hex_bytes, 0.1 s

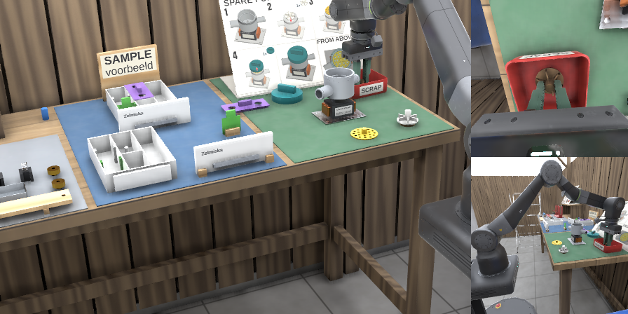R 332 816 2141, 0 100 0, -91 0 -40, 18. Base. Camera 850, -2 44 90, 100 5 0

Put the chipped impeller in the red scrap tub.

800800800800800800B88800800800
